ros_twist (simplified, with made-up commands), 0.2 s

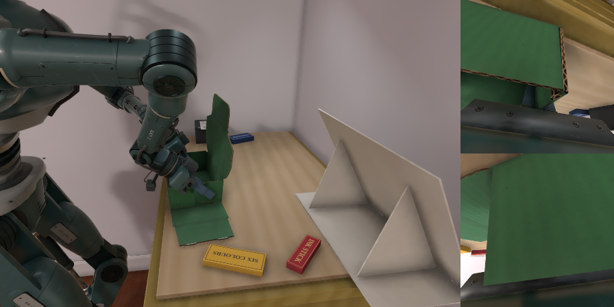R 451 -74 828, 73 -5 -68, 6 100 0, 2. L 436 134 821, 56 0 -83, 0 100 0, 8. Base. Camera 321 -760 1237, 24 89 -39, 96 -27 0

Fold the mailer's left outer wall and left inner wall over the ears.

right_twist: {linear: {x: 0.000, y: 0.000, z: 0.000}, angular: {x: 0.00, y: 0.00, z: 0.00}}
right_gripper: {position: 0.000}
left_twist: {linear: {x: 0.000, y: 0.000, z: -0.018}, angular: {x: -0.02, y: -0.04, z: -0.01}}
left_gripper: {position: 0.006}
cmd_vel: {linear: {x: 0.000, y: 0.000}, angular: {z: 0.00}}
